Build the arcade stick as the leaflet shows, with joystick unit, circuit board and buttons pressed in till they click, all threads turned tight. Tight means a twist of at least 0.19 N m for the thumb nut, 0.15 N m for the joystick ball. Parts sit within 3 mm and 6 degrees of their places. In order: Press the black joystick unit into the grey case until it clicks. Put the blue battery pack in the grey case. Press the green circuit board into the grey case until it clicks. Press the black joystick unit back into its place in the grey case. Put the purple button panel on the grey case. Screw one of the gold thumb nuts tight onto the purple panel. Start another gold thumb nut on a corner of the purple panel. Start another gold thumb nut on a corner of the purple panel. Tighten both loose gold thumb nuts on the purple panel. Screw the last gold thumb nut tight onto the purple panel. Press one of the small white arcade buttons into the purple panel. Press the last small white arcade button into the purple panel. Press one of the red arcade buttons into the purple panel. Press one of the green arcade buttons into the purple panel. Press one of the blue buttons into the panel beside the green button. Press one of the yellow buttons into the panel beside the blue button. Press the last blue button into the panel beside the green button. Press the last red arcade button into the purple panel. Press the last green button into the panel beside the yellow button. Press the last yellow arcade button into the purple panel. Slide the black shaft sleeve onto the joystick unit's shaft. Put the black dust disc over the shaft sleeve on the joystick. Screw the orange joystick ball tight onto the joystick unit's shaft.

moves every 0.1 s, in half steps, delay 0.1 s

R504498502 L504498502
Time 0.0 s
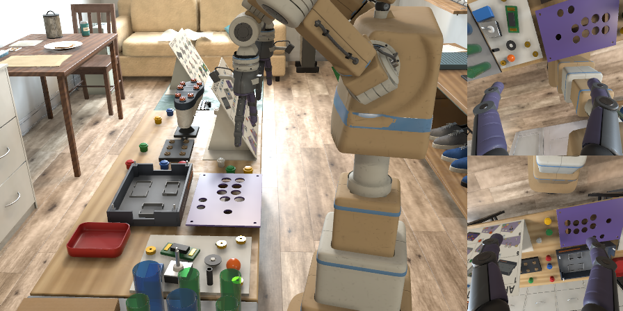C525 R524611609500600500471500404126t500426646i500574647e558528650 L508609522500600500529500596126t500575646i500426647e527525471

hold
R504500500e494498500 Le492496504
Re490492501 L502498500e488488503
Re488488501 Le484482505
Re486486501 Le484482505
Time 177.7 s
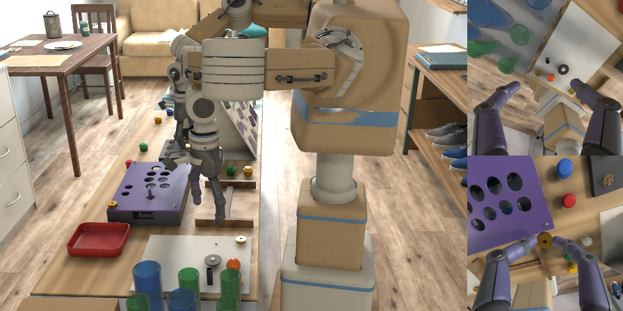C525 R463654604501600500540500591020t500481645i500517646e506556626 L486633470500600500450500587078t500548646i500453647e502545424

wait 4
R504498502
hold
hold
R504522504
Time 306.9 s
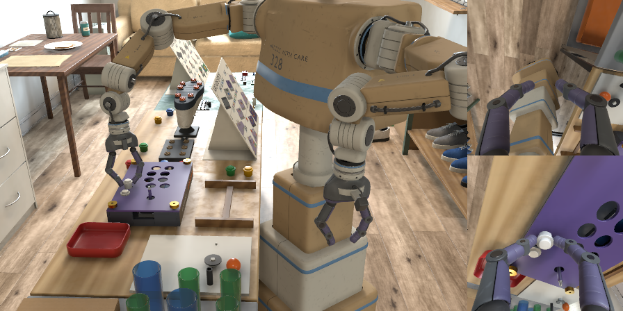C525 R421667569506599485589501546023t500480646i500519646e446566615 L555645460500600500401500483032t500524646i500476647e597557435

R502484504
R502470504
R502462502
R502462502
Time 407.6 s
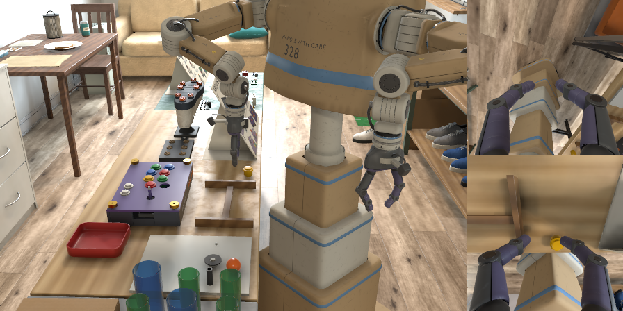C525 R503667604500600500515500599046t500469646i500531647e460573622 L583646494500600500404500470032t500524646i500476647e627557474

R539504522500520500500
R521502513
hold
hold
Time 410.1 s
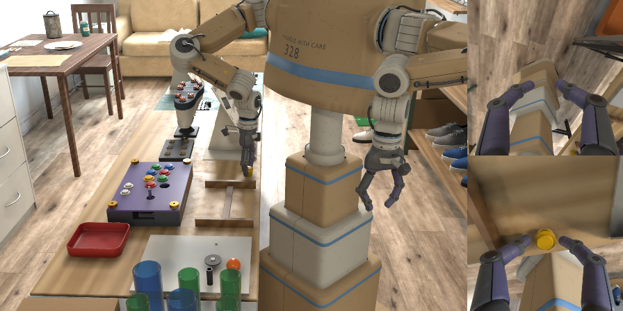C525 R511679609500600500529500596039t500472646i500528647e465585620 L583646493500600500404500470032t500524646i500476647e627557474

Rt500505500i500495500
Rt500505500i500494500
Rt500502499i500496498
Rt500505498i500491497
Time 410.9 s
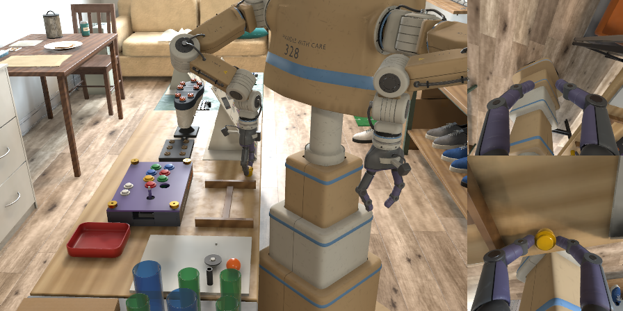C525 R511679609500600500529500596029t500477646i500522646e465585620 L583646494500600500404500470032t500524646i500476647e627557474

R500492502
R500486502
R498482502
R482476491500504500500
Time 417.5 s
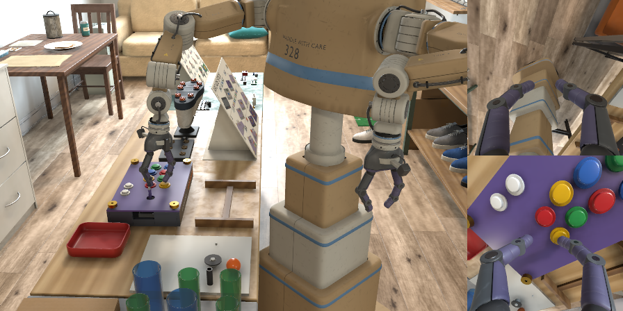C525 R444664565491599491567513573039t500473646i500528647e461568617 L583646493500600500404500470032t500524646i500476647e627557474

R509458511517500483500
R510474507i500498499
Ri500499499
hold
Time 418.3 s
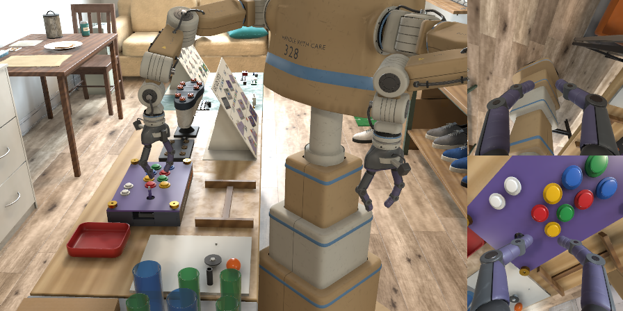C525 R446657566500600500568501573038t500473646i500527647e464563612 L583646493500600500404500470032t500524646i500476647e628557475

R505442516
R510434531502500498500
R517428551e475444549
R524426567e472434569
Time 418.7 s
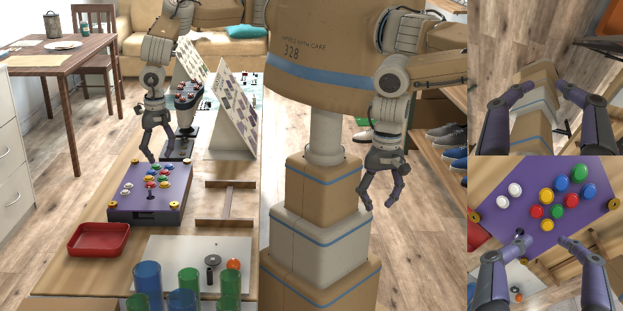C525 R447646569500600500568500574038t500473646i500527647e461557617 L583646493500600500404500470032t500524646i500476647e628557474

R529428580e475434579
R531430584e483436581
R531428584e491436580
R531428584e502434578
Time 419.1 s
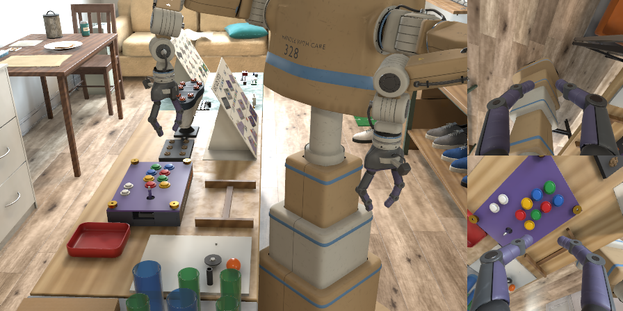C525 R453629587499600499568501574038t500473646i500527647e455540638 L583646494500600500404500470032t500524646i500476647e628557474

R531428584e507442579
R529428584e513444579
R527432580e520448575
R528438572e522458569
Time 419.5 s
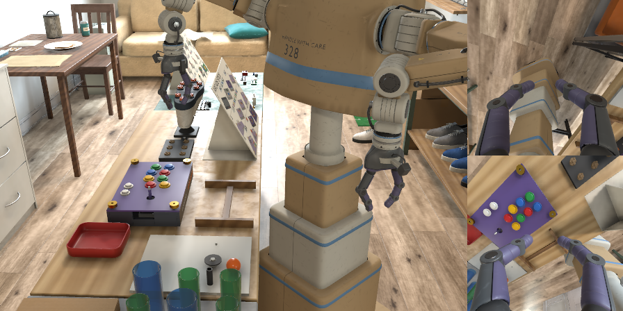C525 R459615604499600499568501574038t500473646i500527647e458528656 L583645494500600500404500470032t500524646i500476647e628557474

R524446564e525462560
R521452553e525466550
R516462543
R512472533
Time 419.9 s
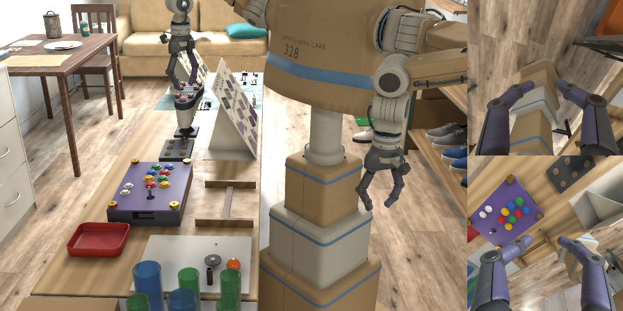C525 R463606614500600499568501574038t500473646i500527647e462522666 L583646494500600500404500470032t500524646i500476647e628557474

R507484518
hold
hold
R502498502500500500500
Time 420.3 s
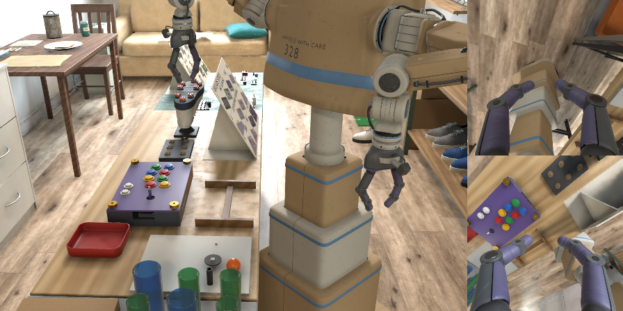C525 R464603617500600500568500573038t500473646i500527647e464521670 L583646494500600500404500470032t500524646i500476647e627557474

hold
hold
B501501494
B503502484
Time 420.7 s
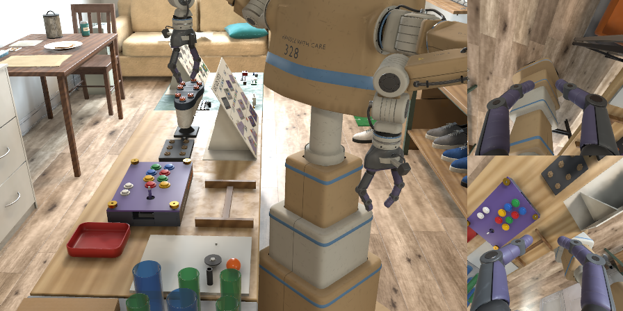C525 R464603617500600500568500573038t500473646i500527647e464521670 L583645494500600500404500470032t500524646i500476647e627557474

B505503471
R500498500 B507504459
B509504448
B511505439
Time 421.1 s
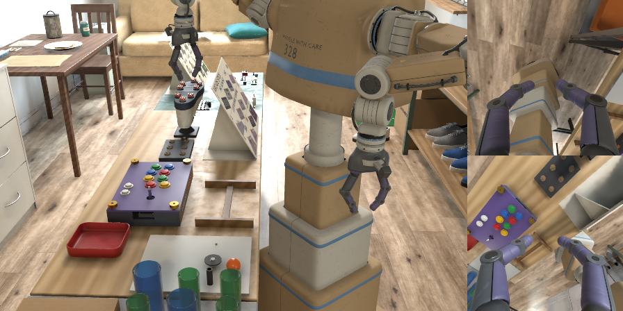C525 R465603625500600500575500567038t500473646i500527647e468521676 L571646490500600500402500480032t500524646i500476647e617557468

B512506431
B513506426
B514506421
B514507421
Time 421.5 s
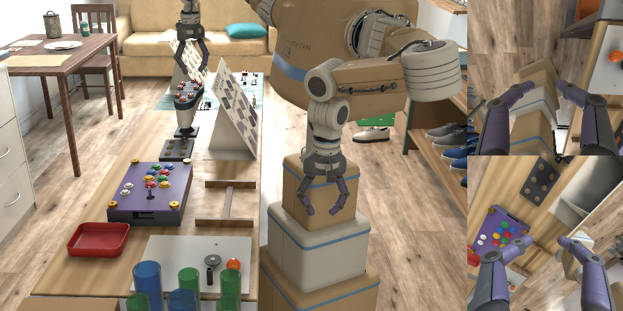C525 R469603641500600500586500550038t500473646i500527647e482521690 L546646488500600500400500500032t500524646i500476647e587557458

B514507419
B514506421
B513506427
B512506432
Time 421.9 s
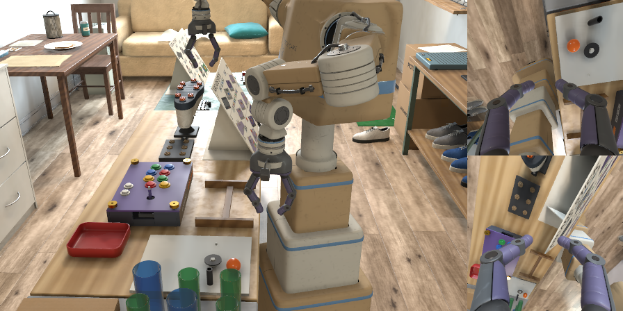C525 R477603658500600500596500529038t500473646i500527647e501521703 L517646491500600500403500523032t500524646i500476647e550557453

B511505438
B509504449
B507504459
B505503471
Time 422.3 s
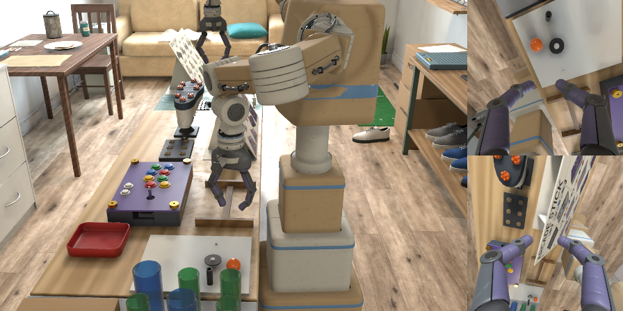C525 R485603669500600500599500513038t500473646i500527647e518521709 L497646498500600500408500539032t500524646i500476647e521557455

B503501484
hold
hold
hold
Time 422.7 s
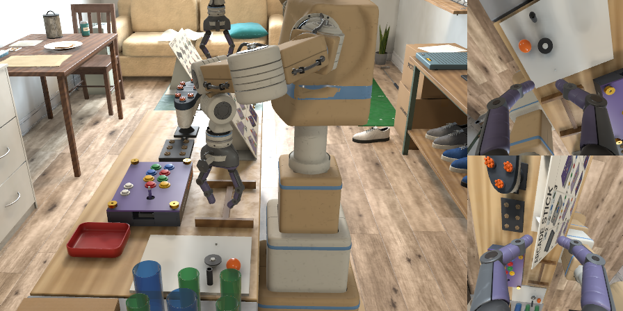C525 R488603672500600500600500508038t500473646i500527647e523521711 L492645501500600500410500543032t500524646i500476647e512557456

hold
hold
L497508484t500498499i500503499
L494518466t500494499i500508498
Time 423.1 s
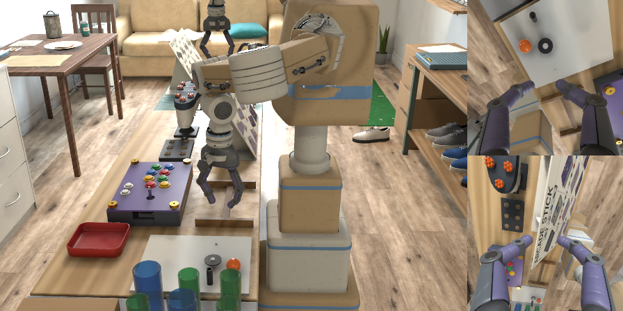C525 R488603672500600500600500508038t500473646i500527647e523521711 L492646500500600500410500543032t500524646i500476647e512557456

L491528449500502500500t500498500i500503500
L487534439t500496499i500506499
L484538431500502502500t500502501i500497501
L482540425
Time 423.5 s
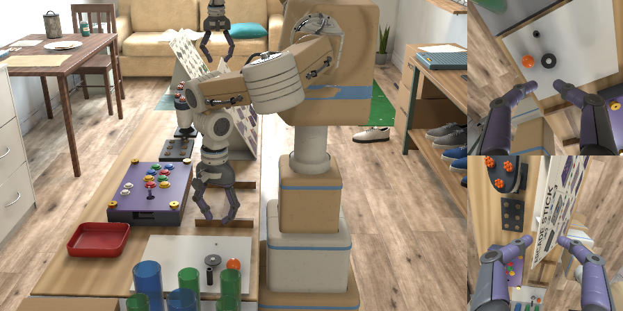C525 R488603671500600500600500509038t500473646i500527647e523521711 L489653489501600500410500543022t500520645i500482646e518560453

L486536433498502502500
L487532441
L491524455500502502500
L494516468
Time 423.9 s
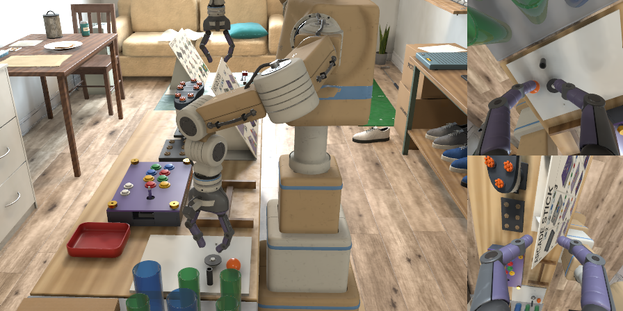C525 R488603671500600500600500508038t500473646i500527647e523521711 L486661475500600500410500545027t500522646i500478646e524562451

L497506484
L500500494
hold
hold
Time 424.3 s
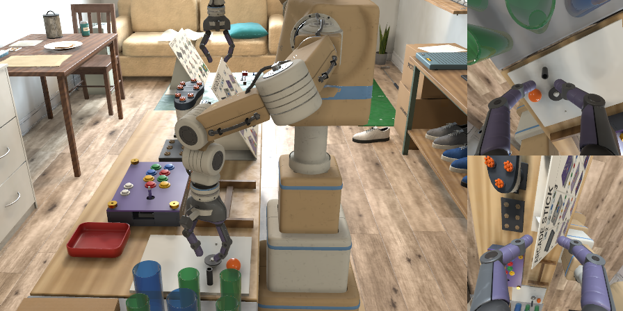C525 R488603671500600500600500509038t500473646i500527647e523521711 L485662472500600500411500545027t500522646i500478646e525563450

hold
hold
L500498502
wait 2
L502496502
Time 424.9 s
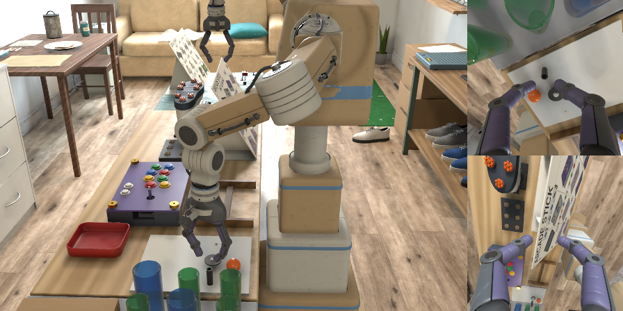C525 R488603671500600500600500509038t500473646i500527647e523521711 L485662472500600500411500545027t500522646i500478646e524563450

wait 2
L504516502
L506536502
L504544502
L504540504500500500500
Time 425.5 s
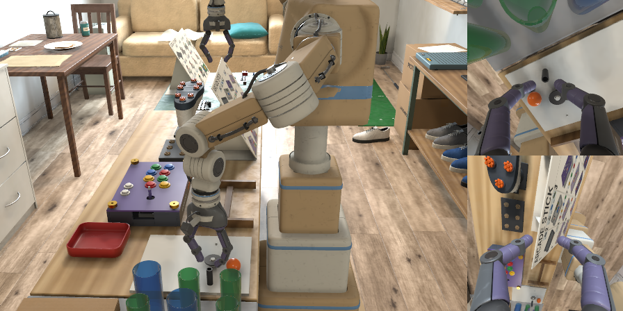C525 R488603671500600500600500509038t500473646i500527647e523521711 L485668472500600500411500545027t500522646i500478646e523564451

L504530504
L504518502
hold
hold
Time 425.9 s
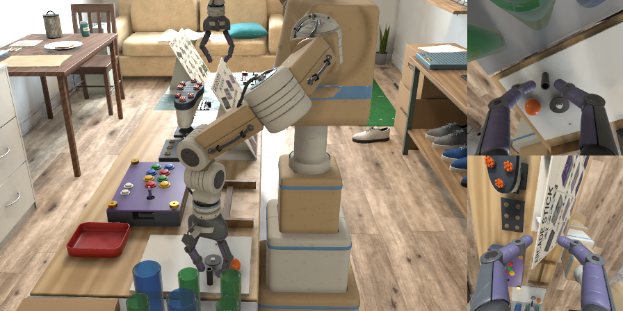C525 R488603671500600500600500509038t500473646i500527647e523521711 L485674473500600500411500545028t500522646i500478646e520567452

hold
Lt500494500i500504500
hold
Lt500494500i500504500
Lt500494500i500504500
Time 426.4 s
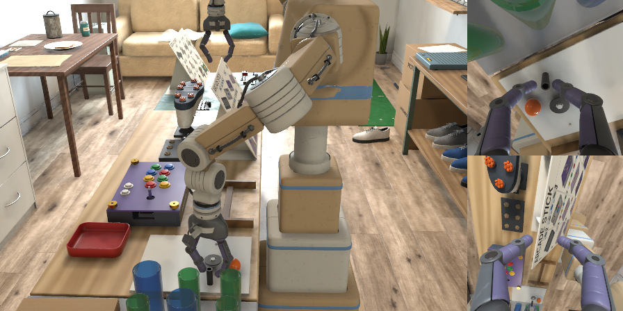C525 R488603671500600500600500508038t500473646i500527647e523521711 L485674473500600500411500545021t500518646i500480646e520567452

Lt500494500i500504500
Lt500494500i500504500
Lt500497500i500505500
Lt500497498i500504498
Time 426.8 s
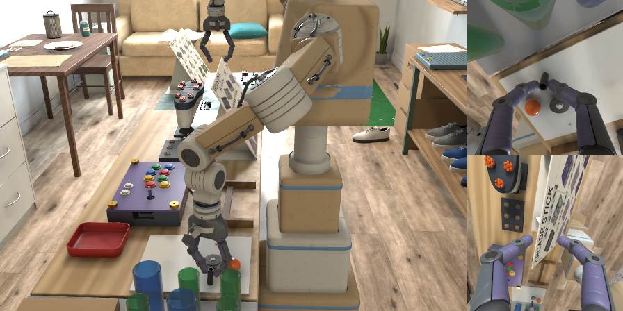C525 R488603671500600500600500509038t500473646i500527647e523521711 L485674473500600500411500545011t500512647i500484647e520567452

Lt500494496i500509496
Lt500491495i500513494
Li500512495
L502494502t500492497
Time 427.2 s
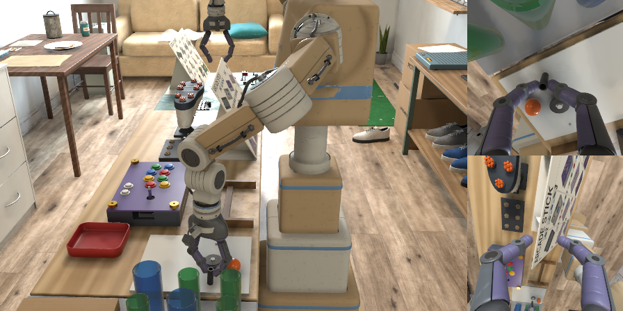C525 R488603671500600500600500509038t500473646i500527647e523521711 L485674473500600500411500545009t500511645i500485646e520567452

L502486502
L502478500
L504472500
L502468500
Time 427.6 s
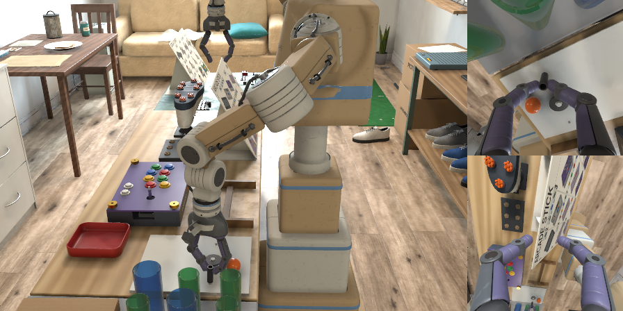C525 R488603671500600500600500509038t500473646i500527647e523521711 L485672473500600500411500545009t500511646i500485646e521566452

L495468514e488484503
L484470533e469486512
L471468554
L464466570500498500500
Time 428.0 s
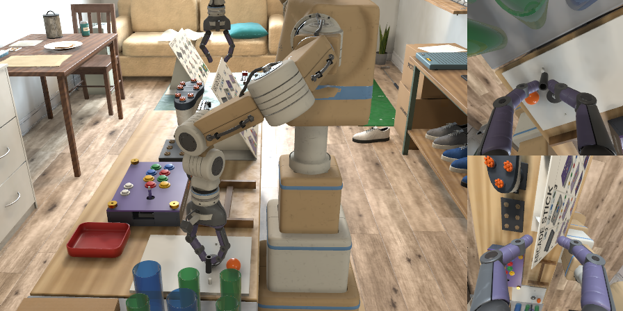C525 R488603671500600500600500508038t500473646i500527647e523521711 L484666475500600500411500545009t500511646i500485646e520563452

L459464580
L453464587500498500500
L453466591500498498500
L453468591500496498500
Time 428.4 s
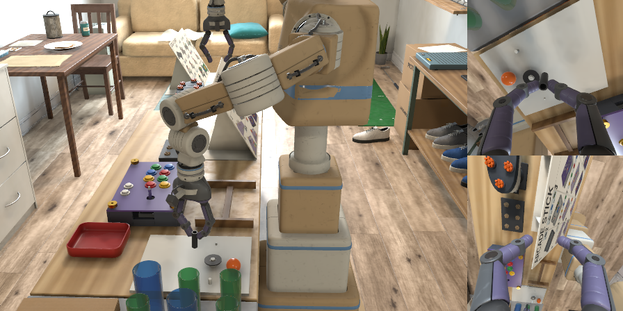C525 R488603671500600500600500509038t500473646i500527647e523521711 L475659491499600500410500544009t500511646i500485646e508562459

L451468593
L451472593
L451476593500498502500
L450478595e443488589
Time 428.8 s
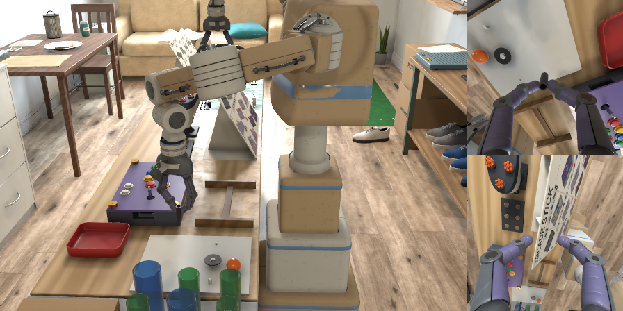C525 R488603672500600500600500509038t500473646i500527647e523521711 L464653510501600500409501542009t500511646i500485646e493560473

L448480595502498500500e446474597
L449484593500498500500e452482599
L451488589500498502500e462490600
L455492586e471502594
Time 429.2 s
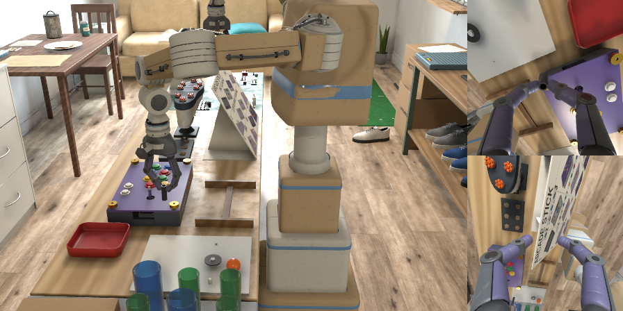C525 R488603672500600500600500509038t500473646i500527647e523521711 L451649533501600499409501541009t500511646i500485646e480556498

L460494576502498502500e481504589
L466498566e485508581
L473498553500498502500e492508572
L480498539
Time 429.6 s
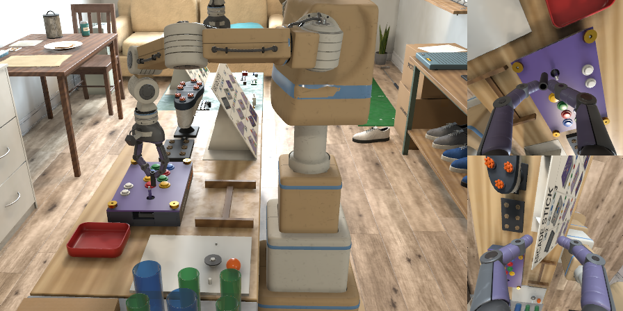C525 R488603672500600500600500509038t500473646i500527647e523521711 L443649548501600500408501539009t500511646i500485646e476557514

L487498523
L495498510
hold
hold
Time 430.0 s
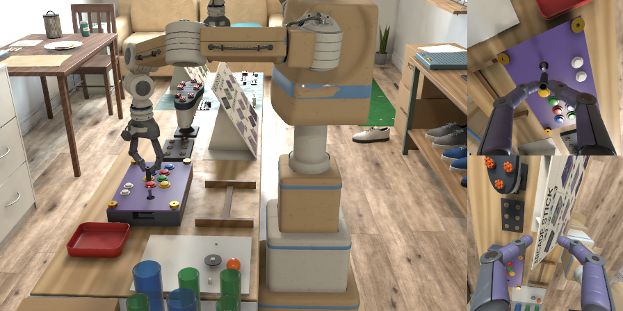C525 R488603672500600500600500508038t500473646i500527647e523521711 L440649553500600500408500539009t500511646i500485646e476557519

hold
hold
hold
L504498494
hold
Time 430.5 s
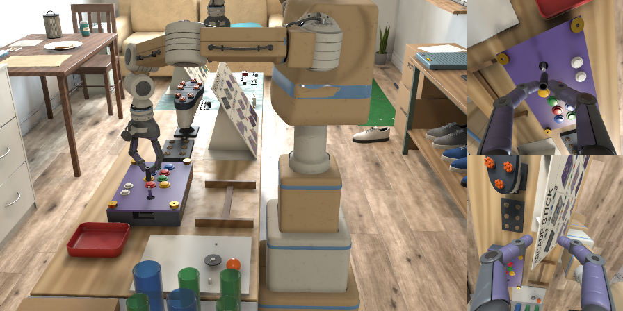C525 R488603672500600500600500508038t500473646i500527647e523521711 L440649553500600500408500539009t500511646i500485646e476557519

hold
hold
L502506494498500496500
L500514494498500492500
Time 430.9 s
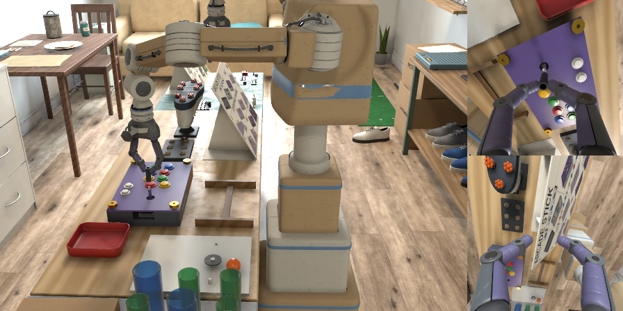C525 R488603672500600500600500508038t500473646i500527647e523521711 L440650552501600499408501539009t500511646i500485646e476558519

L500516496
L502512498500500498500
L502510496
L502510496
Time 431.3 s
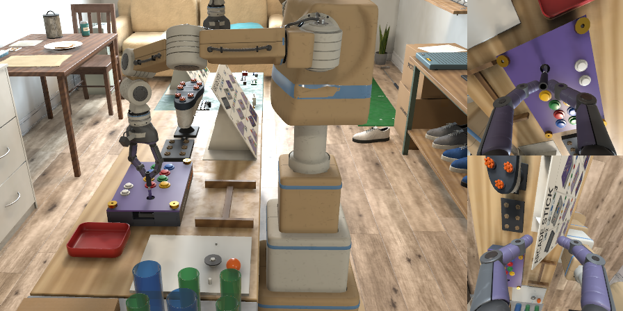C525 R488603672500600500600500509038t500473646i500527647e523521711 L440653552504600499408504539009t500511646i500485646e476560522

L504510496
L504510498
L504510498
L502510498
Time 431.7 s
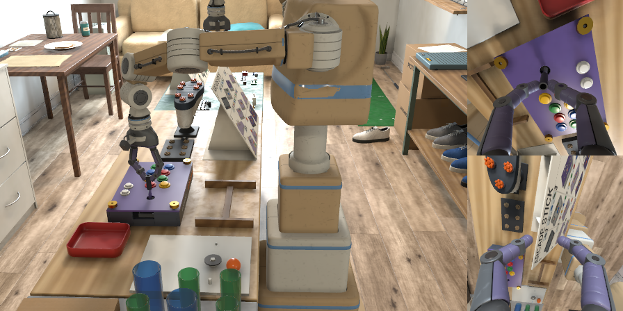C525 R488603672500600500600500509038t500473646i500527647e523521711 L440656552504600499408504539009t500511646i500485646e476562523

hold
L504500498
hold
hold
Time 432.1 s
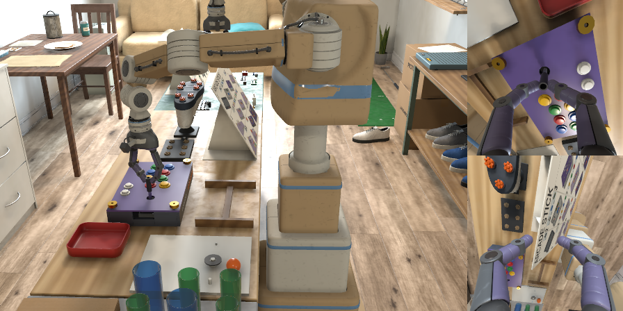C525 R488603672500600500600500508038t500473646i500527647e523521711 L440657552504600499408504539009t500511646i500485646e476563523

L504514496
L504530496
L504534498
L502528498
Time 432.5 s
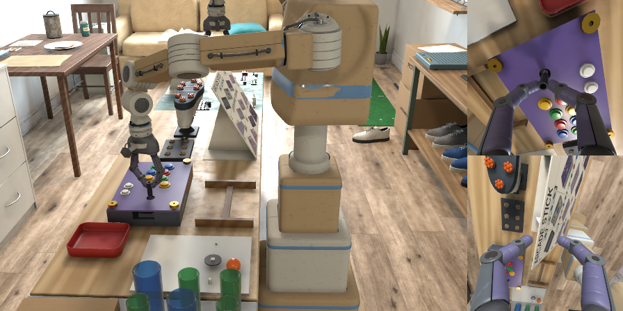C525 R488603672500600500600500508038t500473646i500527647e523521711 L440661552504600499408504539009t500511646i500485646e476565524

L502520498
L504512498
hold
hold
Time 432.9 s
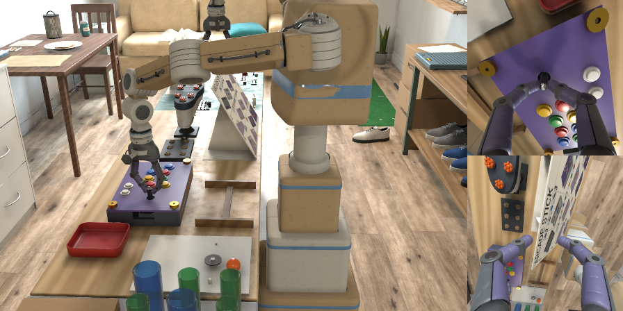C525 R488603672500600500600500509038t500473646i500527647e523521711 L440666552504600499408504539009t500511646i500485646e477569526

L502498496
hold
hold
Lt500494498i500509497
